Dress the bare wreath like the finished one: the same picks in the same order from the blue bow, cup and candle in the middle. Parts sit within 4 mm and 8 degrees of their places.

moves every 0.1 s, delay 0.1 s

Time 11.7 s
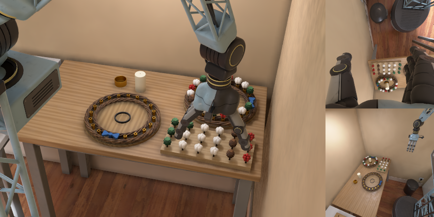C540 R544714478500600500407500538152t500408676i530590678m500590678r470590678e496547441

hold
Ri500503499r500503499
Ri500513494r500513494
Ri500521490r500521490
Ri500528482r500528482
Ri500521485r500521485
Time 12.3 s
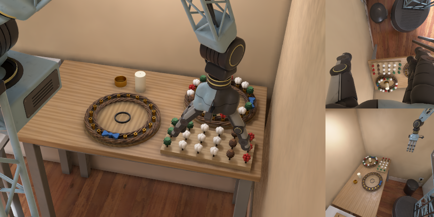C540 R544714479500600500407500538152t500408676i530606671m500590678r470606671e496547441

Ri500512490r500512490
hold
Ri500508494r500508494
Ri500507494r500507494
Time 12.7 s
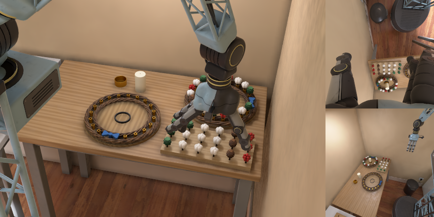C540 R544714479500600500407500538152t500407676i530618663m500590678r470618663e496547441

Rt500504500m500497500
R500501500t500507500m500493500
Rt500510500m500490500
Rt500511500m500489500
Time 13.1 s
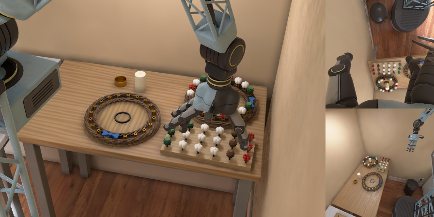C540 R544715478500600500407500538149t500412676i530624657m500585679r470624657e496547441

Rt500510499m500489499
Rt500508499m500489499
Rt500507499m500490499
Rt500506500m500490500 B501500498
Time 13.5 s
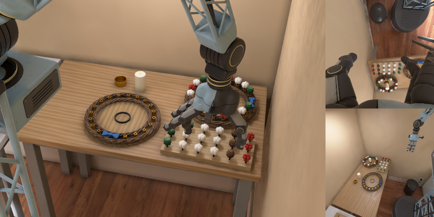C540 R544715478500600500407500538124t500424676i530624657m500571678r470624657e497547441

Rt500507500m500489500 B508500489
Rt500507500m500488500 B519500472
Rt500508500m500488500 B530499454
R501501501t500509500m500488500 B537498443
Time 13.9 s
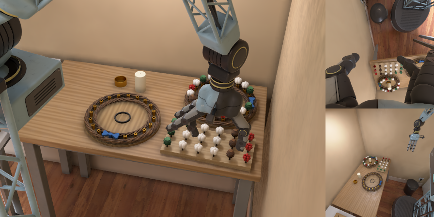C540 R547714476500600500409500542104t500431676i530624657m500558678r470624657e497547441

Rt500509500m500488500 B539498441
Rt500509500m500488500 B535498449
Rt500509500m500488500 B525499462
Rt500509500m500488500 B513500481
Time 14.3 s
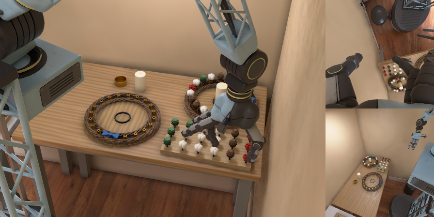C540 R556715466500600500417500556081t500440676i530624657m500544678r470624657e501547439

R499499500t500510500m500488500
Rt500510500m500495500
Rt500510500m500495500
Rt500511500m500497500
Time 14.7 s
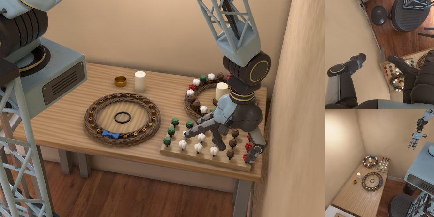C540 R556715465500600500418500557060t500450676i530624657m500533678r470624657e502547438

Rt500512500
Rt500512500
Rt500501500m500498500
Rt500507498i500498502m500487497r500498502
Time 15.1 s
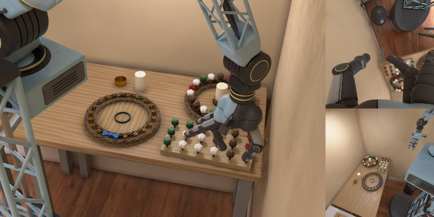C540 R556715465500600500418500557045t500462676i530624657m500530678r470624657e502547438

Rt500502500i500500499m500500501r500500499
Rt500505500m500502501
Rt500501500m500504501
R500500500t500503500i500505496m500503500r500505496
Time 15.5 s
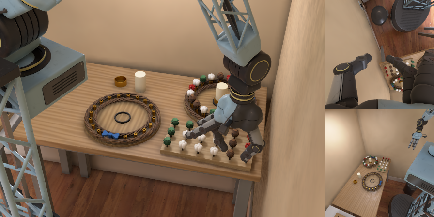C540 R556715465500600500418500557039t500465676i530621661m500528678r470621661e502547438

R501501499499499500500i500505496r500505496
R501502499499498499500
R501502498499497499500
R502502497498496498500
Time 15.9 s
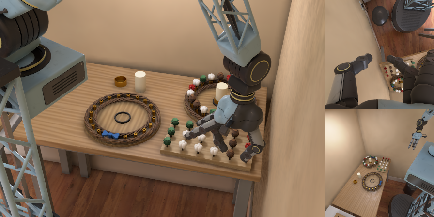C540 R557715465501600499417501556039t500467676i530624658m500530678r470624658e502547439

R503503496498495498500
R503504497497493498500
R504505497497492498500
R505505496496492497500
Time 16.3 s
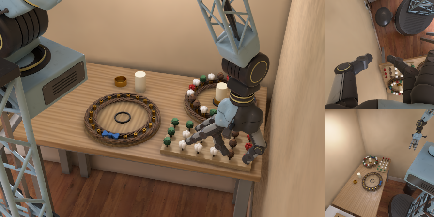C540 R558717463503600496413505548039t500468676i530625657m500530678r470625657e503547441

R505505495496491497500
R505504496496490497500
R505505497496488497500
R506505497496487497500e506501512
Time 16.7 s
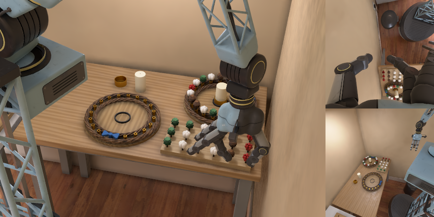C540 R561719461508599491407511536039t500468676i530625657m500530678r470625657e505547446

R506505498496486497500e506501512
R506505499496486497500e506500515
R506505501496485497500
R506504503496484497500
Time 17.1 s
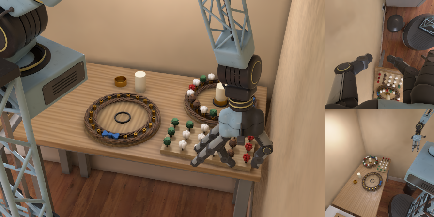C540 R563721460514598488403516516039t500468676i530625657m500530678r470625657e508548451

R506503505496482497500
R506503507496481498500
R506502512497481498500e506500524
R506502517497481498500e505499527
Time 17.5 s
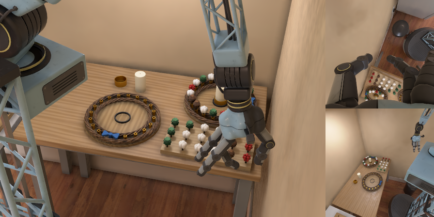C540 R566722462521597488402519490039t500468676i530625657m500530678r470625657e510548458

R505501522498480499500e504498529
R503500527498480499500e503498528
R503498532499480499500e502497529
R501498538500480500500e501497529
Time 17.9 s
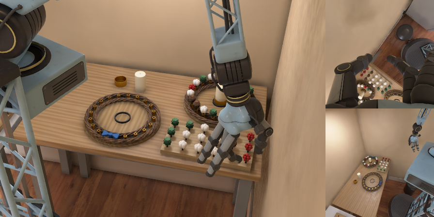C540 R568723472525596491410521462039t500468676i530625657m500530678r470625657e512547469

R500498542500481500500e500497529
R499497546500481500500e499497529
R497497548501481500500e498497530
R494496550501482501500
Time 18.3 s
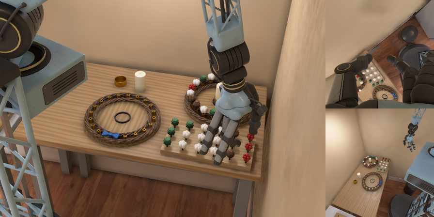C540 R568722490527596499423520439039t500468676i530625657m500530678r470625657e512546481

R490497551501482501500
R488496551501482501500
R486497549501482502500
R484497548501482502500
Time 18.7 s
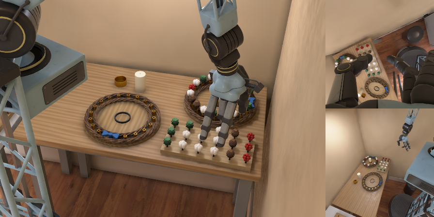C540 R564720510525597506441520422039t500468676i530625657m500530678r470625657e510545494

R481497548500482502500e492497526
R479497545500482502500e491496525
R477496543500481503500e489496528
R475497543499481503500e488496527
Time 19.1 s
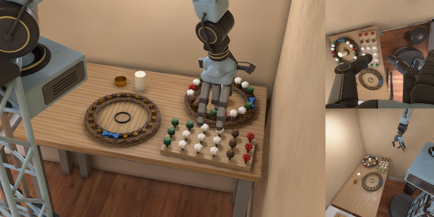C540 R556719529519597512462519409039t500468676i530625657m500530678r470625657e507543505

R475497538499483503500
R474497534499484503500
R474497531498484503500
R474498529498484502500e487497523
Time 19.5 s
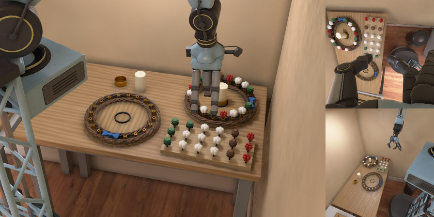C540 R546718544512598514484516403039t500468676i530625657m500530678r470625657e501542516

R475498528498485502500e488498519
R476498524497486502500e488498517
R476497521497486503500e487498518
R476497520497487502500e487497517
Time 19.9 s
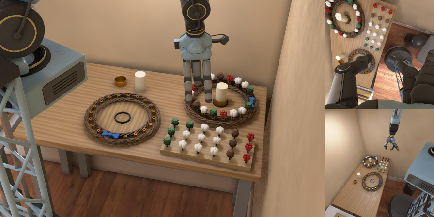C540 R535717555507599512505512401039t500468676i530625657m500530678r470625657e496541525

R478498518497487502500e488497516
R479498515497488502500e488498516
R481498513497489502500e488498514
R482498512497490501500e488498513
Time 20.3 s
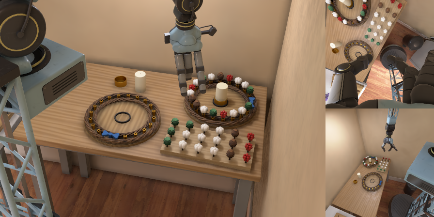C540 R526716562503600509522508403039t500468676i530625657m500530678r470625657e491540532

R482498510497490501500e489498511
R484498509497491501500e490498510
R486498507497492501500e491499509
R488499506498493500500e491499509
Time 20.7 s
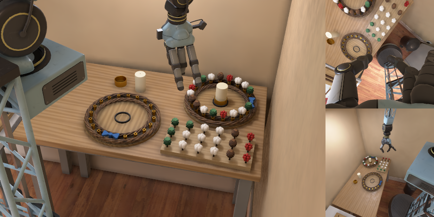C540 R519716566501600505535504406039t500468676i530625657m500530678r470625657e486539537

R489499506498494500500e492499507
R490499505498494500500
R492498504498495500500
R494499503498496500500
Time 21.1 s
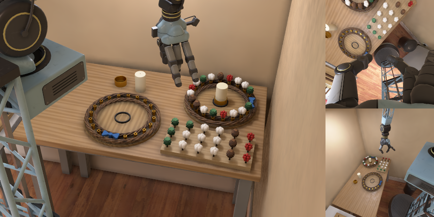C540 R515715568500600502543501410039t500468676i530625657m500530678r470625657e482538540

R495499503499497500500
R496499502499498501500
hold
R499500500500499500500
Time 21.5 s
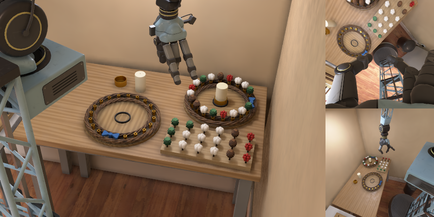C540 R513715569500600500547500412039t500468676i530625657m500530678r470625657e480538542

hold
hold
hold
hold
R500502500
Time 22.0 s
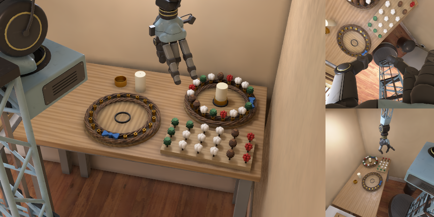C540 R513715569500600500547500412039t500468676i530625657m500530678r470625657e480538542

R500507500e502507499
R500512500e502512498
R500516500e500516498
R500518500e499519499
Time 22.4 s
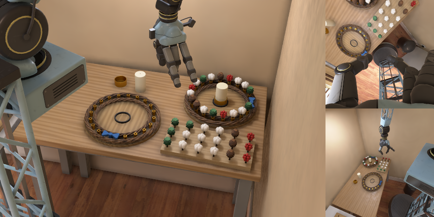C540 R513718569500600500547500412039t500468676i530625657m500530678r470625657e481541542

R500523500e500523500
R500526500e502526501
R500528500e503527503
R500525499e502524502
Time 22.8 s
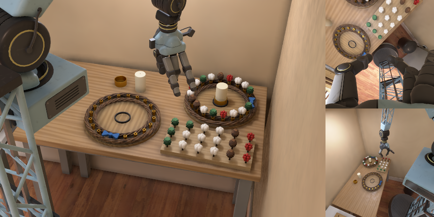C540 R513728569500600500547500412039t500468676i530625657m500530678r470625657e481550542

R500523499e501522501
R500521500e500522500
R500522500e500523500
R500521500e499522499
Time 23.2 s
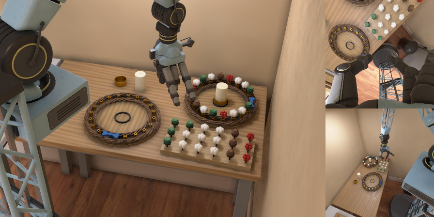C540 R513738569500600500547500412039t500468676i530625657m500530678r470625657e482559542

R500522500e500522500
R500521500e500521500
R500521500e500521500
R500522500e500522500
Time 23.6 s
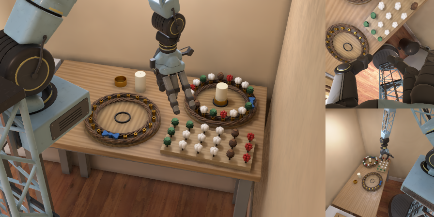C540 R513747569500600500547500412039t500468676i530625657m500530678r470625657e482568542

R499522500e500522500
R500521500e499521500
R500522500e500522500
R500522499e500522500
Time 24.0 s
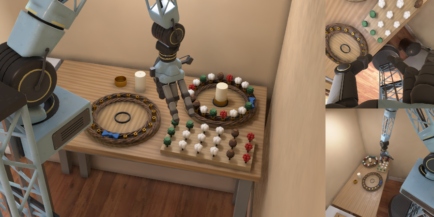C540 R513756569500600500547500412039t500468676i530625657m500530678r470625657e481577542

R500521500e499521499
R500521500e499521499
R500522500e500522500
R500523500e501522501
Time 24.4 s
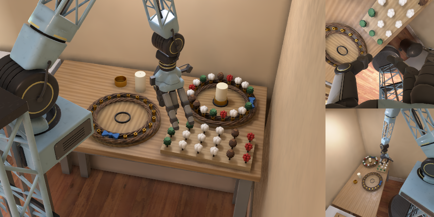C540 R513765569500600500547500412039t500468676i530625657m500530678r470625657e481586542

R500521500e500521500
R500521500e500522500
R500521500e499521499
R500523500e500523500
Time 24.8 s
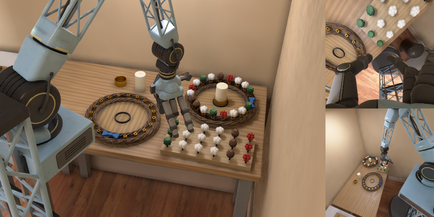C540 R513773569500600500547500412039t500468676i530625657m500530678r470625657e482595542

R500522500e499522500
R500522500e500522500
R500521500e500521500
R500521500e500521499
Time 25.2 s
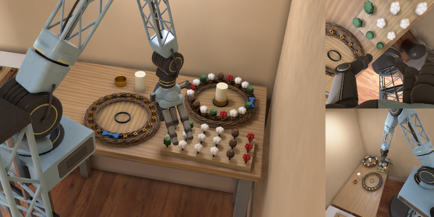C540 R513783569500600500547500412039t500468676i530625657m500530678r470625657e481604542

R500518500e497519498
R499513499e496516497
R499508499e497510498
R500504500e500505499
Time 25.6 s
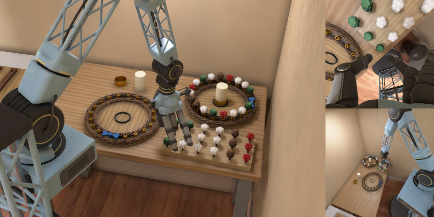C540 R513789569500600500547500412039t500468676i530625657m500530678r470625657e481612542

hold
hold
hold
R503501501
R505503502
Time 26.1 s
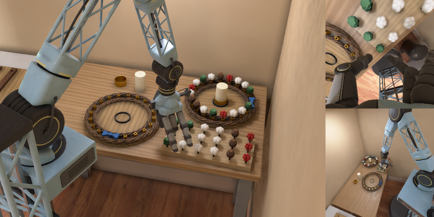C540 R513790569500600500547500412039t500468676i530625657m500530678r470625657e480613541

R504513502
R502524502
R501532501
R501531500
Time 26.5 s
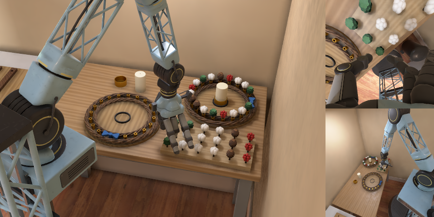C540 R514795570500600500547500412039t500468676i530625657m500530678r470625657e484617544

R500523499
R500514500
hold
R500502500
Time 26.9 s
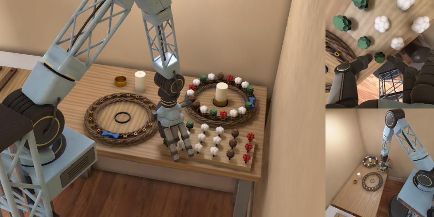C540 R514804570500600500547500412039t500468676i530625657m500530678r470625657e489624548

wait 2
Rt500503500m500497500
R500501500t500504500m500495500
Rt500504500
R500500500t500504500m500495500
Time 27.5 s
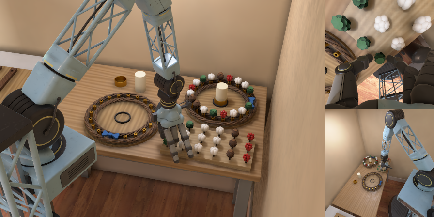C540 R514805570500600500547500412035t500469676i530625657m500528678r470625657e489625549

Rt500504500m500495500
R500498500t500504500
R500492500t500504500m500495500
R499484500t500507498i500498501m500488496r500498501
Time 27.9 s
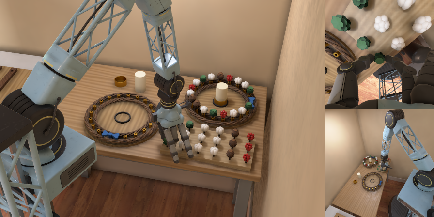C540 R514805570500600500547500412027t500473676i530625657m500523678r470625657e489625549

R494474501t500515495i500495504m500476490r500495504
R486469503t500522491i500493506m500466483r500493506
R472470508i500492506m500468484r500492506
R458477512t500522491i500492506m500467484r500492506
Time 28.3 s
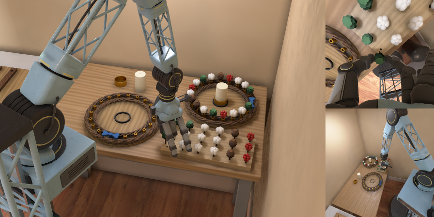C540 R512796570500600500547500412023t500475675i530621660m500521677r470621660e483617546

R449487514i500492506r500492506
R447495515i500492505r500492505e467491514
R447500515i500492505r500492505e469496516
R449502515i500492505r500492505e470498517
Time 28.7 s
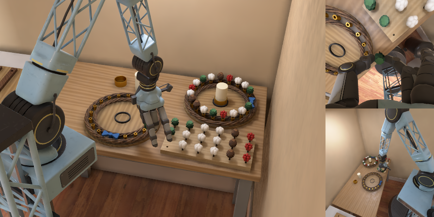C540 R493789576500600500547500412022t500475675i530611667m500521677r470611667e468610549

R455505512i500492505r500492505e474501517
R465507510i500492505r500492505e481503515
R479510505i500492504r500492504e492506513
R489510503e500508510
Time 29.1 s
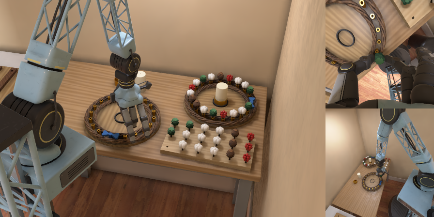C540 R475791581500600500547500412022t500475675i530602673m500521677r470602673e456610556

R496509501e504507507
R499506500i500497501r500497501e504505503
Re503502501
R501500500
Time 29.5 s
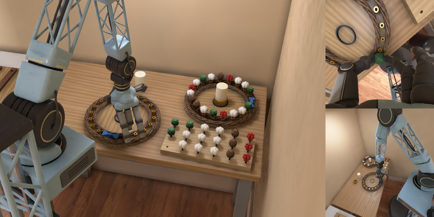C540 R472795582500600500547500412022t500475675i530596676m500521677r470596676e456613559

hold
hold
R501503500
R501507500
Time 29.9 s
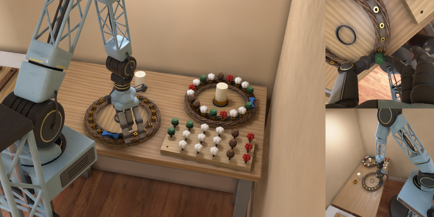C540 R472795582500600500547500412022t500475675i530594676m500521677r470594676e457613559

R501510500
R500510499
R500506499
hold
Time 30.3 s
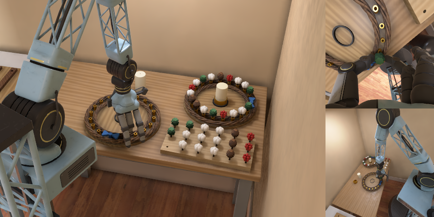C540 R472798582500600500547500412022t500475675i530594676m500521677r470594676e459616561

R500500500
hold
R500501500t500517494m500474490
R500507500t500506498m500491497
R500513500t500499500m500500501
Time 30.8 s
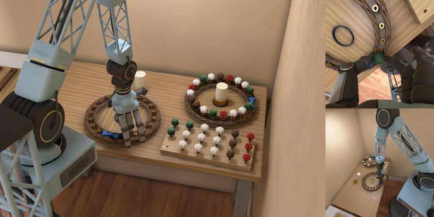C540 R472799582500600500547500412022t500475675i530594676m500521677r470594676e459616562

R500512500m500501500
R500506500t500499500
Rt500499500m500500499
Rt500497500m500502499
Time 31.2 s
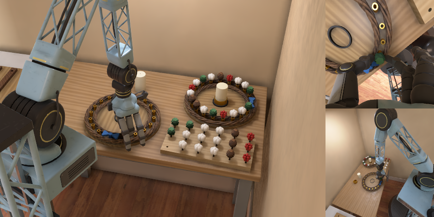C540 R472803582500600500547500412027t500474675i530594676m500524678r470594676e461620564

R500499500t500492500i500510495m500507499r500510495
R500497500t500491500i500519489m500509500r500519489
R502489499t500494500i500520489m500507500r500520489
R506482498t500498500i500519487r500519487
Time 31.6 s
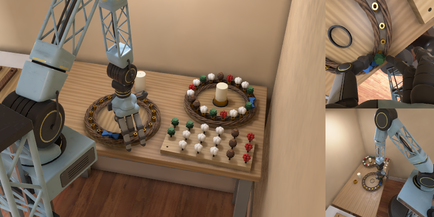C540 R472802582500600500547500412037t500468676i530602672m500529677r470602672e461619564

R515476496i500512491r500512491
R525476493i500509493r500509493
R537480490i500506495r500506495
R545486487e524493475
